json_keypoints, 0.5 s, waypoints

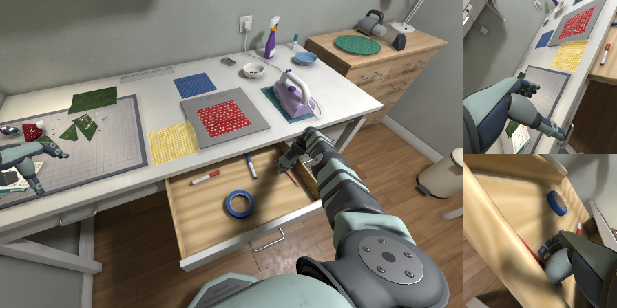R 476 -432 1, 1 -2 -100, -13 99 -2, 9, tips 15 24 90, 15 55 91, 5 37 62, -9 34 56. L 505 268 364, -1 -1 -100, -94 35 1, 81, tips 13 10 103, 18 -89 104, 3 -89 105, -11 -90 102. Base. Head -22 52. Camera 124 -28 744, 57 -23 -79, -37 -93 0
{"right": {"points": [475.4, -429.4, 121.3, 478.2, -446.7, 1.7, 474.4, -417.7, 1.0], "thumb": [14.5, 24.1, 90.1], "index": [14.6, 55.2, 91.5], "middle": [5.3, 36.5, 62.3], "ring": [-8.5, 33.6, 55.7]}, "left": {"points": [505.6, 268.9, 483.6, 457.4, 285.6, 363.9, 551.8, 250.9, 363.3], "thumb": [12.6, 10.3, 103.3], "index": [17.8, -89.0, 104.3], "middle": [3.4, -89.5, 105.3], "ring": [-10.6, -90.1, 102.1]}, "base": [0.0, 0.0, 0.000], "head": [-0.382, 0.907]}

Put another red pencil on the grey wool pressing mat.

{"right": {"points": [474.2, -426.7, 118.5, 477.2, -445.9, -0.8, 473.6, -416.7, -2.0], "thumb": [14.6, 23.9, 90.1], "middle": [5.2, 36.2, 62.2], "ring": [-8.5, 33.6, 55.8]}, "left": {"points": [505.5, 269.3, 483.5, 457.4, 285.8, 363.7, 552.0, 251.6, 363.3]}, "base": [-0.1, 0.0, 0.000]}
